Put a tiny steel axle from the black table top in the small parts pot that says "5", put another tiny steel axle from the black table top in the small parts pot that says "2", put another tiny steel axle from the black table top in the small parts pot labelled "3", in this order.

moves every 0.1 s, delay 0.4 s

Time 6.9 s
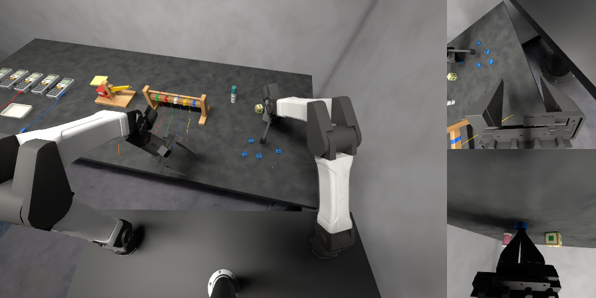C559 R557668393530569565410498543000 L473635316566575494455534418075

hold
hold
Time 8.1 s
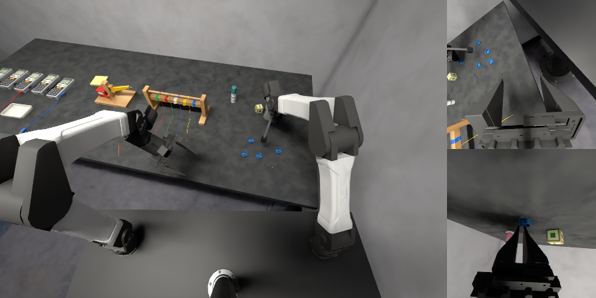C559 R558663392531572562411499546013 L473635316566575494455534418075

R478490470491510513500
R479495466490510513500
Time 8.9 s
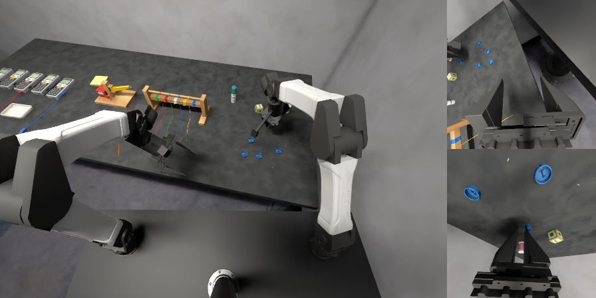C559 R549658374522590537428489568013 L474636316566575493453534418075

R487526471488511511500
R491524480490510509500
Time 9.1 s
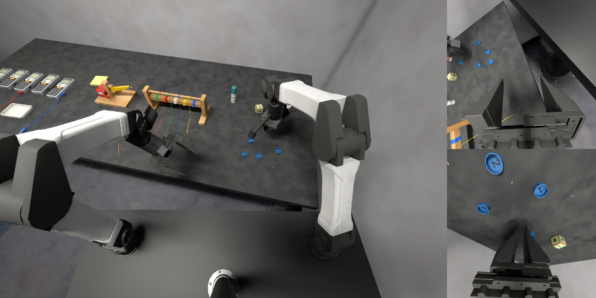C559 R544658369516594530432489573013 L473635316566575494455534418075

R494520487492507507500
R498515493
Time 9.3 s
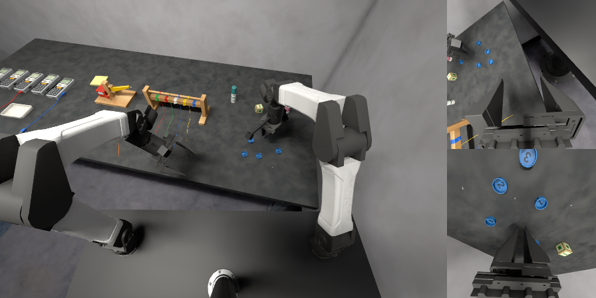C559 R541661363511597522438489578013 L473635316566575494455534418075

hold
hold
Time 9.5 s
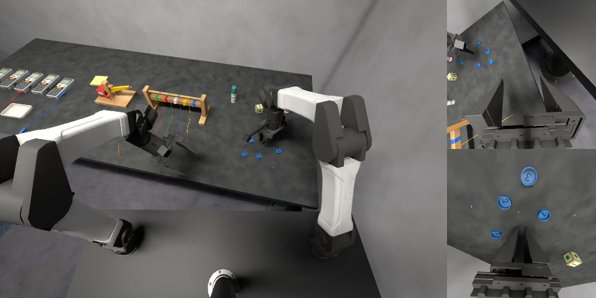C559 R541666357506599514446491583013 L474636316566575493453534418075

hold
R502515495497501501500
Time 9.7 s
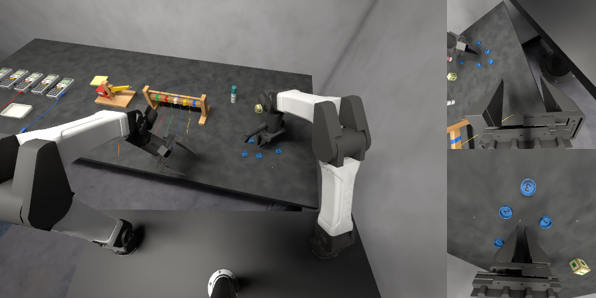C559 R536667356501599511448491585013 L473635316566575494455534418075

R502520494498501502500
R502520495
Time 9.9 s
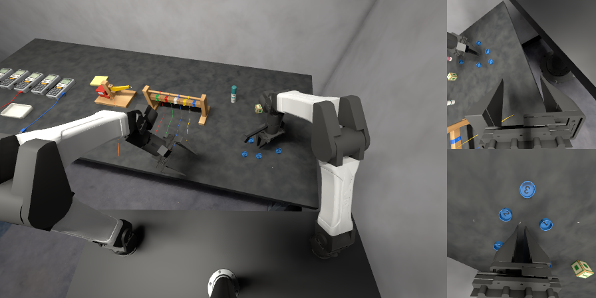C559 R538669354500600510450492586013 L474636316566575493453534418075

R501515496
R501512498
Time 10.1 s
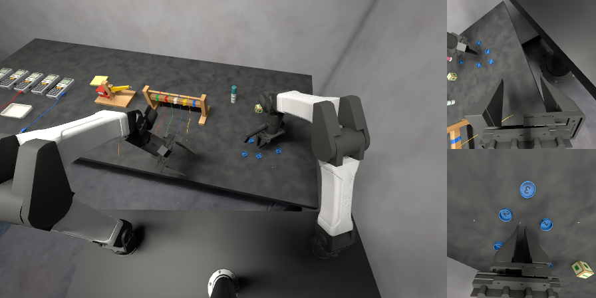C559 R536668356500600510449492586013 L473635316566575494455534418075

R502512496498500500500
R503517492497500499500
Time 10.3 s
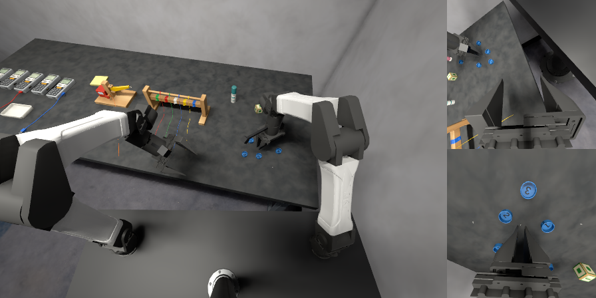C559 R539671354499600509451492587013 L474636316566575493453534418075

R506521489495500497488
R507522488
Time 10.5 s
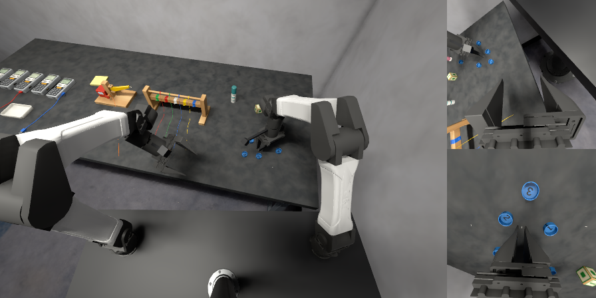C559 R536672355499600509450492586013 L473635316566575494455534418075

hold
hold
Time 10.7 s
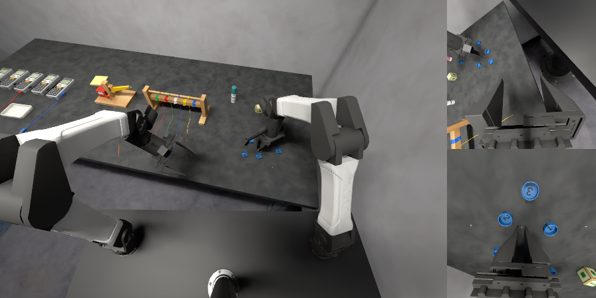C559 R537672355499600509450492586012 L473635316566575494455534418075

R507519487
R504503494498500498500
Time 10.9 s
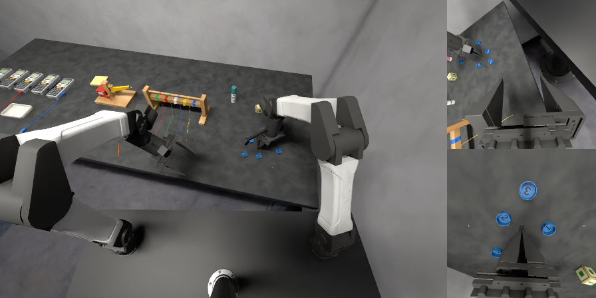C559 R539673354499599510451490587000 L474636316566575493453534418075

R501487501501500500500
R500477503502500500500
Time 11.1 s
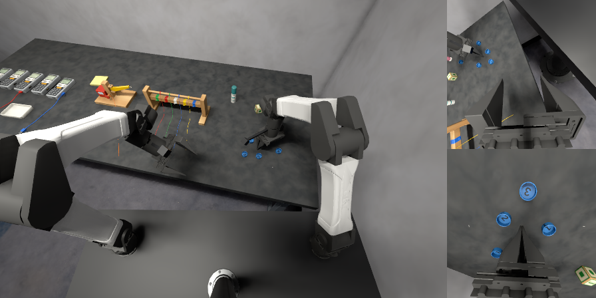C559 R538673354498599510451490587000 L474636316566575493453534418075

R500471504
R499472508505500501500
hold
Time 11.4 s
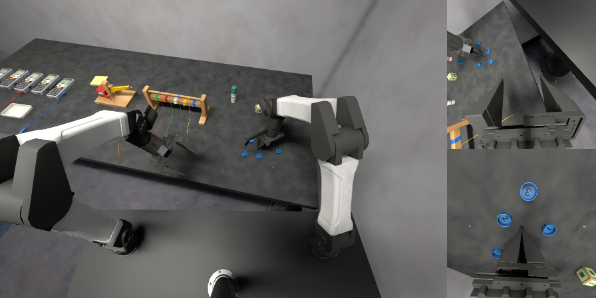C559 R536672355498600509450491586000 L473635316566575494455534418075

R498485509
hold
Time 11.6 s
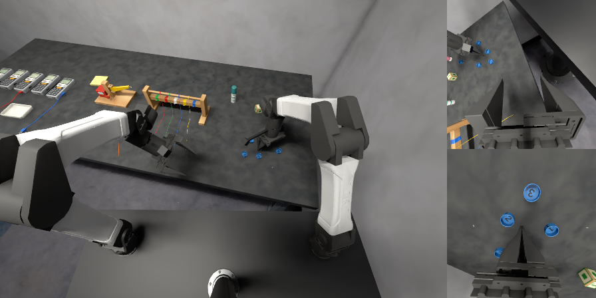C559 R536671353498600507449493586000 L473635316566575494455534418075

hold
R499493502505496498500
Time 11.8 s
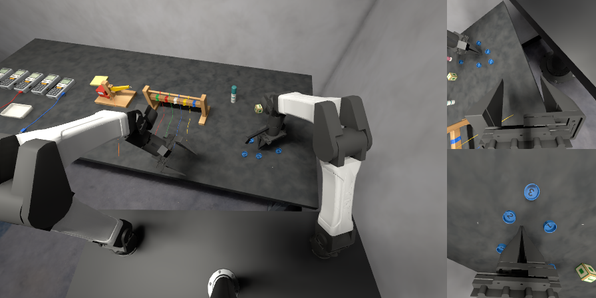C559 R536667354498600508450492586000 L473635316566575494455534418075

R499494499507492495500
R500494497510488492500
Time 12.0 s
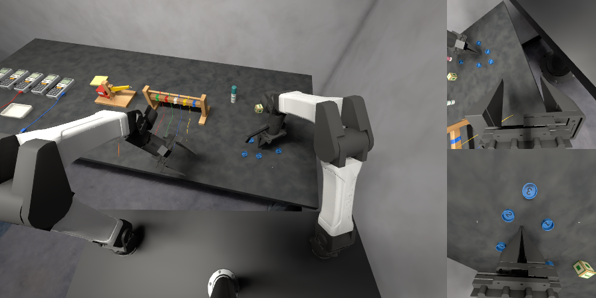C559 R536666355498600509450491586000 L473635316566575494455534418075

R500493495511486491500
R500493495512485491500
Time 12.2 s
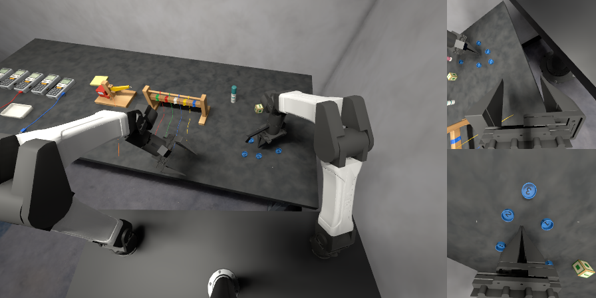C559 R536666355498600510449491586000 L473635316566575494455534418075

R500493495512484491500
R500494496512484491500
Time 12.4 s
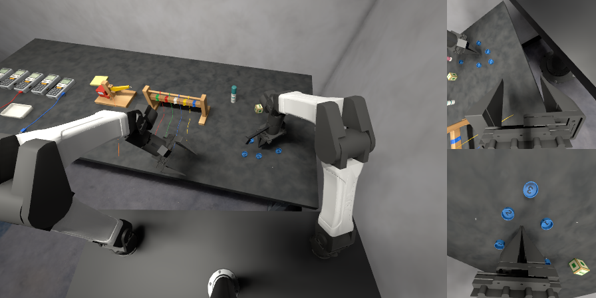C559 R536666355501599514444489582000 L473635316566575494455534418075

R499493496512484491500
R499493496512485491500
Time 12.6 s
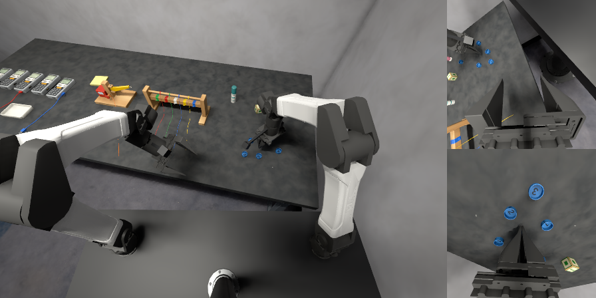C559 R538666352505598520438487577000 L474636316566575493453534418075

R499493495512485491500
R499495495513485491500
